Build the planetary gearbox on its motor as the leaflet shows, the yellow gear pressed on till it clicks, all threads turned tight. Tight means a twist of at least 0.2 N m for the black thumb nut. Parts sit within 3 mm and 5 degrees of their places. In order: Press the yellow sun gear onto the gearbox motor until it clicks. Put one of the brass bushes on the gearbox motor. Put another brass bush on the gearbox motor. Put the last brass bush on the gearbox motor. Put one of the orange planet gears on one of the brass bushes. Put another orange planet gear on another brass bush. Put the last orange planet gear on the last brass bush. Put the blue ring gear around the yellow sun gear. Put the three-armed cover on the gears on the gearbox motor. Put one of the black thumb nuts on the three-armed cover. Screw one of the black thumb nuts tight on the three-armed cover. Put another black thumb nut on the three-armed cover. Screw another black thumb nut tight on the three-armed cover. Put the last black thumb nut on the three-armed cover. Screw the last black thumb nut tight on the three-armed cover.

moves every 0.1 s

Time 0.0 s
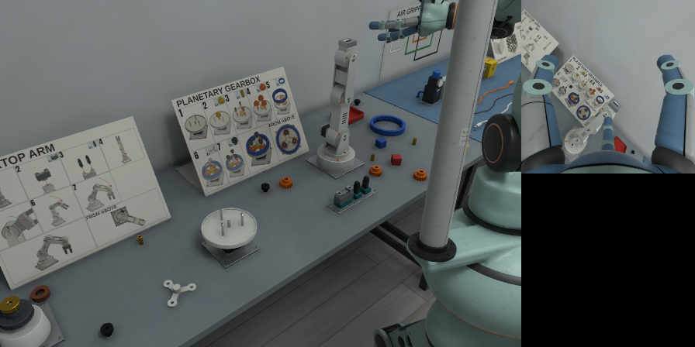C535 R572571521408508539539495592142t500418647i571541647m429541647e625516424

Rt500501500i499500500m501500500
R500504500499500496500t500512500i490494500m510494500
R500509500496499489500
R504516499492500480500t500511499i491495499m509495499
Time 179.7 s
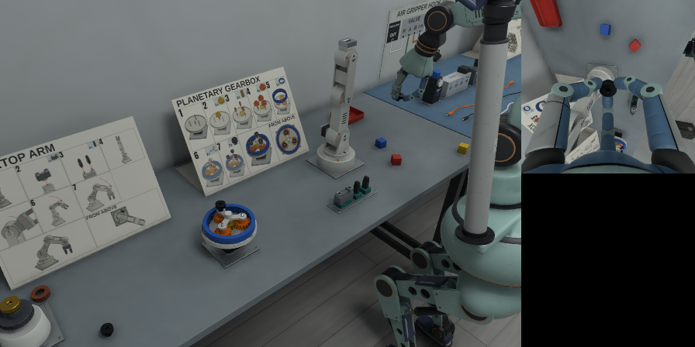C535 R603638552479596520511523403020t500482646i516509646m484508647e680555485

R499500500 B498513500
B497515500
B497517500
B497520500
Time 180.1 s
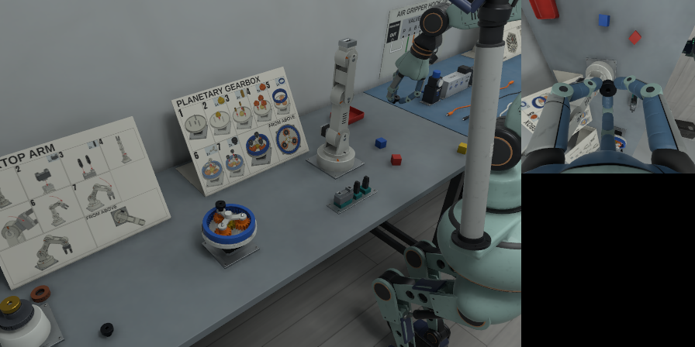C535 R598638548479596520511523403020t500482646i516509646m484508647e675555480

B497522500
B496525500
B495527500
B495529500
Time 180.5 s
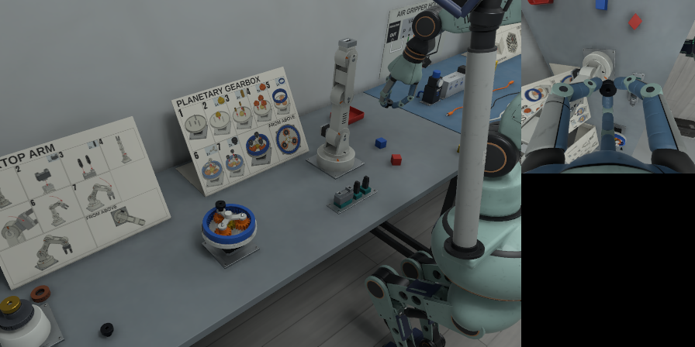C535 R591638540479596520511522403020t500482646i516509646m484508647e668555472

B495531499
B495533499
Rm511495494 B494534500
B494536500
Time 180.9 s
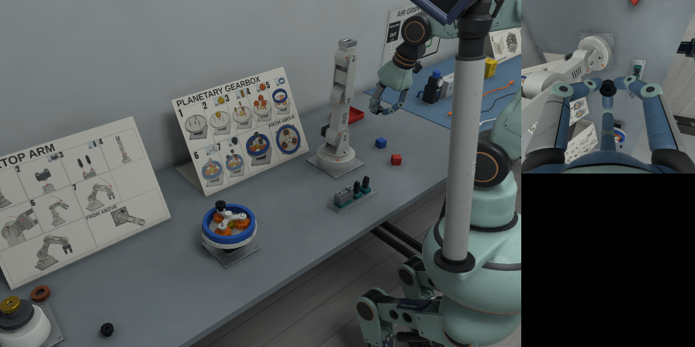C535 R581638529479596520510522403020t500482646i516509646m484508647e658555462

B494537500
B494538500
B494539500
B494539500
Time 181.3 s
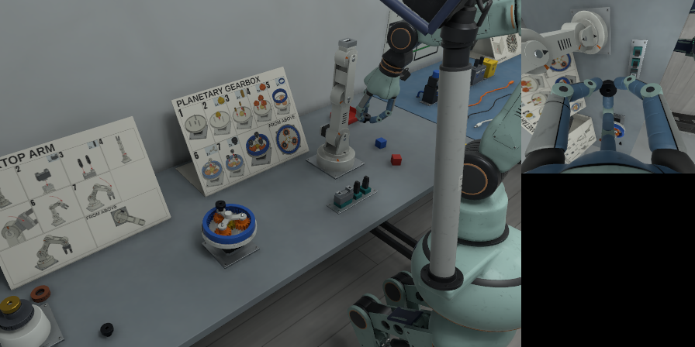C535 R569638517479596520510523403020t500482646i516509646m485509646e647555449

B493539500
B493538500
B494539500
B494539500
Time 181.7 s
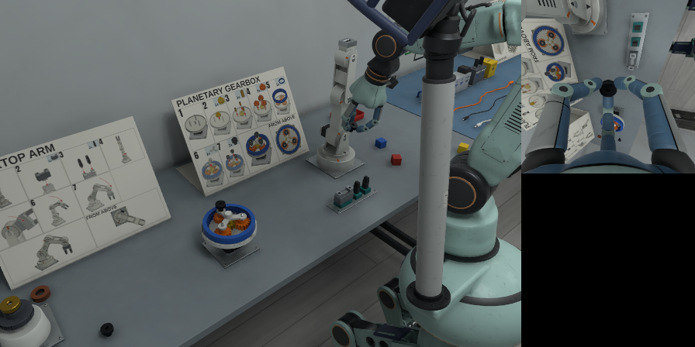C535 R558638504479596520510523403020t500482646i516509646m485509646e635555437

Rm510494495 B494539499
B494538499
B494537500
B494535500
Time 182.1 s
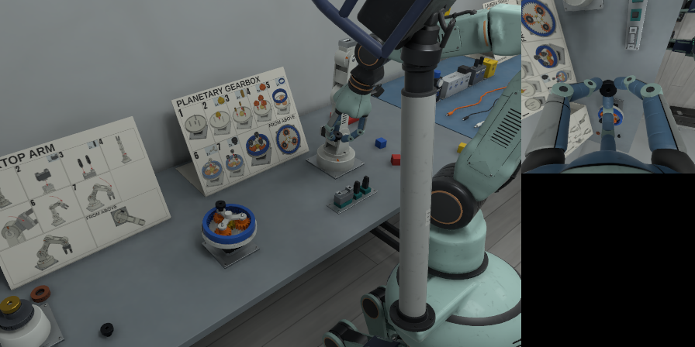C535 R546638492479596520510523403020t500482646i516509646m485509646e623555424

B494534500
B494533500
B495531500
B496528500
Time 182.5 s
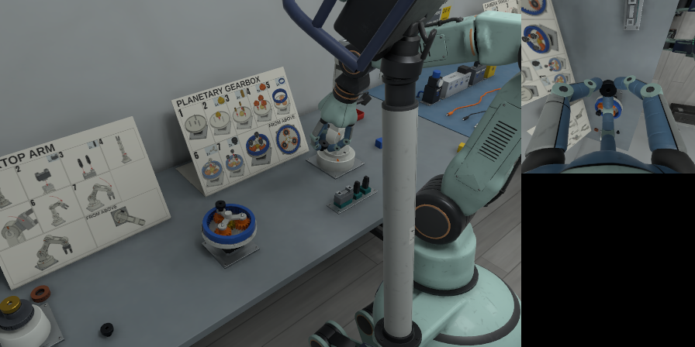C535 R536638481479596520510523403020t500482646i516509646m485509646e614555413

B496527500
B496525500
B496522500
B496519500
